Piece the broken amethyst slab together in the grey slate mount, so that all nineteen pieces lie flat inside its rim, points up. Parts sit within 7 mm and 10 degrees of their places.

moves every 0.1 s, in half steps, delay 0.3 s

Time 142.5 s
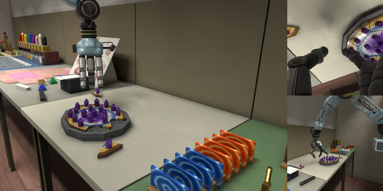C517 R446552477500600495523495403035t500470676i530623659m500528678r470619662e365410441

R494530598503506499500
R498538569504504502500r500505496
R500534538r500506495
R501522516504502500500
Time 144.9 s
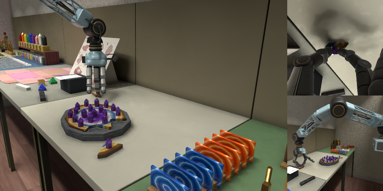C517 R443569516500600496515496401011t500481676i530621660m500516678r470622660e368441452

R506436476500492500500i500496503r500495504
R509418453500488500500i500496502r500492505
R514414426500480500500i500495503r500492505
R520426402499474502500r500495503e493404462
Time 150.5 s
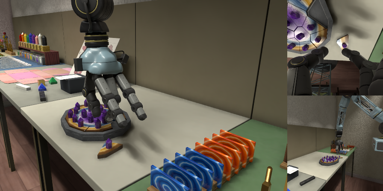C517 R472555393503600497566496425034t500470676i530624658m500528678r470623659e410386402

R505516491500506500500
hold
hold
hold
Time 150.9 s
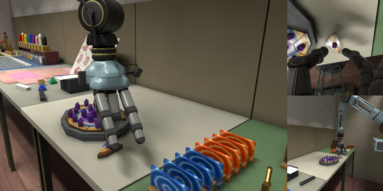C517 R476562386501600497547497412034t500470676i530625657m500528678r470625657e418393403

R499510502t500503500m500497500
R499520502t500504500m500495500
R499528502t500504500
R500528500t500504500m500495500
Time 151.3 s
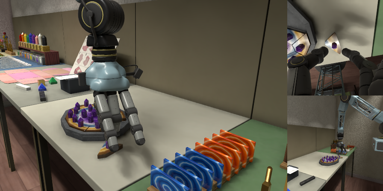C517 R476562386502600497547496412034t500470676i530625657m500528678r470625657e418393403

R499522497t500504500m500495500
R498516499500502500500t500504500
R500508500t500504500m500495500
Rt500504500m500495500
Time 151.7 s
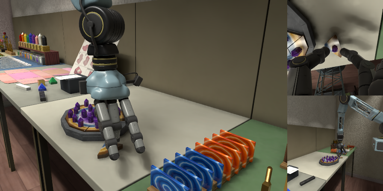C517 R476568386502600497547496412024t500475676i530625657m500522678r470625657e421397403

Rt500504500
Rt500504500m500495500
Rt500499500m500499500
R500498500t500504498i500497502m500491496r500497502
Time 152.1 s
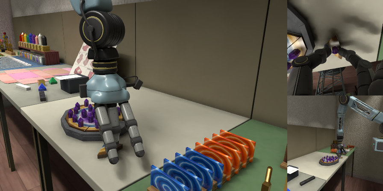C517 R476569386502600497546496411015t500479676i530625657m500517678r470625657e423398403

R500490500t500510496i500493506m500484493r500493506
R499478502t500514494i500493506m500479490r500493506
R499458511i500492506r500492506
R500448525t500513495i500492506r500492506
R503456547500498500500i500492506r500492506
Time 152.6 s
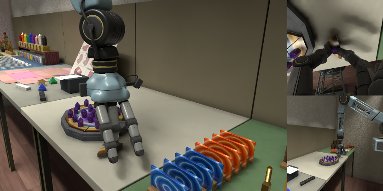C517 R476568386502600497546496411010t500480675i530621660m500514677r470620660e422398403

R504472570498494499500i500492505r500492505
R506488593498484499500i500492505r500492505
R507498607500472500500i500492505r500492505
R506502596500462500500i500492505r500492505
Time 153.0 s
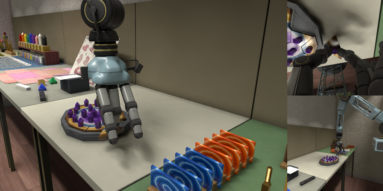C517 R477559393502600497547497412010t500481675i530611667m500514677r470611668e415393406

R506504575500460500500i500492504r500493504
R504510549502470501500
R500514530503482499500
R501510512i500497501r500498501
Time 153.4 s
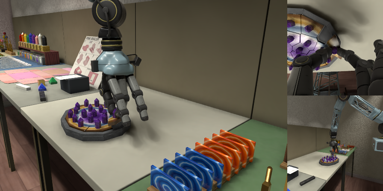C517 R478558413503600496565496424010t500481675i530602673m500514677r470602674e407396414

hold
hold
hold
hold
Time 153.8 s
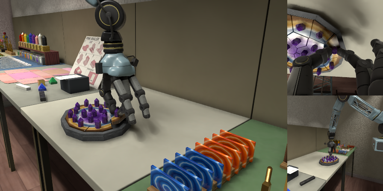C517 R478560419503600498573496432010t500481675i530596676m500514677r470598675e408398416

hold
R501502498
R501506498
R501508498
R501508498
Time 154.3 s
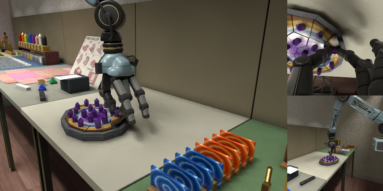C517 R478560419503600498573496432010t500481675i530595676m500514677r470598676e408398415

R500510500
R500512500
R500512500
R498510499
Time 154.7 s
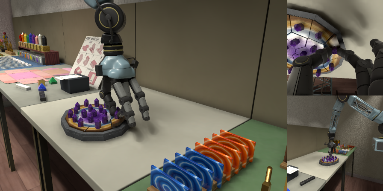C517 R478562419503600498573496432010t500481675i530595676m500514677r470598676e409399416

R500508500
hold
hold
hold
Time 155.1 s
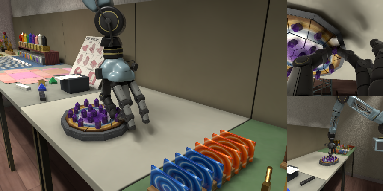C517 R478564418503600498573496432010t500481675i530595676m500514677r470598676e410400416

hold
Rt500507498m500489496
Rt500501500m500499500
Rt500499500m500501500
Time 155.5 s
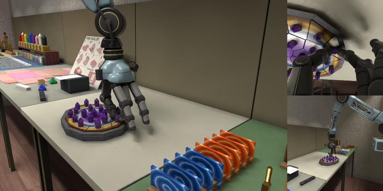C517 R478565419503600498573496432010t500481675i530595676m500514677r470598676e411401416

R500500500
Rt500499499m500500499
Rt500499500m500500499
R500498500t500495500m500504500
R500492500t500490500i500514493m500511500r500513492
R500484500t500490501i500520489m500512501r500520487
R500472500t500494501i500520488m500508501r500520487
R500452500i500515489r500515489
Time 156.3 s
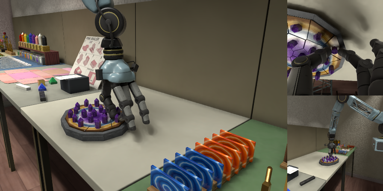C517 R478565419503600498573496432015t500478675i530595676m500517677r470598676e411400416

R501432498i500511491r500509493e463464492
R499416497r500506495
R500408500i500505496
R502412501
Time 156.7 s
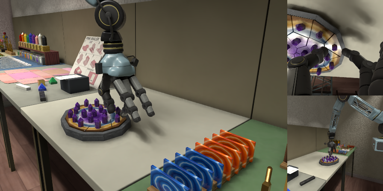C517 R478560419503600498573496432034t500470676i530615665m500528678r470617664e407396415

R500424500499500502500r500501499
R500444500
R503464499
R502484501
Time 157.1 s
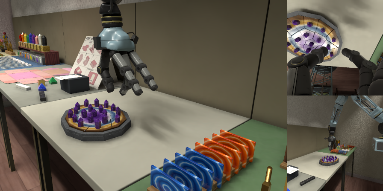C517 R478540418504600498573496432035t500469676i530625657m500528678r470624658e398386411

hold
hold
hold
hold
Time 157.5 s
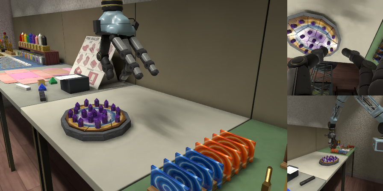C517 R478532418503600498573496432035t500469676i530625657m500528678r470625657e394382408

hold
hold
hold
hold
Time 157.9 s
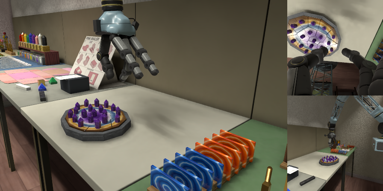C517 R478532419503600498573496432035t500469676i530625657m500528678r470625657e394382408

hold
hold
hold
hold
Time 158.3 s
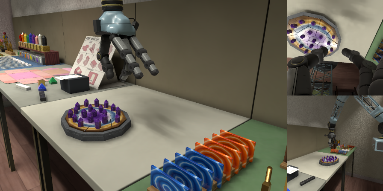C517 R478532419503600498573496432035t500469676i530625657m500528678r470625657e394382408

done
